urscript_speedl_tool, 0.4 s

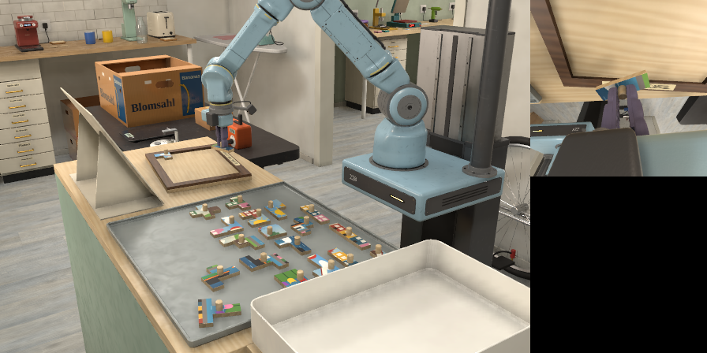R -131 473 1512, 1 100 1, -62 0 78, 10. Base. Camera 1417, -1 36 93, 100 2 0

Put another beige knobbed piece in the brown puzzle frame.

speedl(in_tool([-0.049, 0.186, 0.000, 0.01, 0.01, -1.28]), a=5)
rq_move(255)
set_base([0.000, 0.000, 0.000])
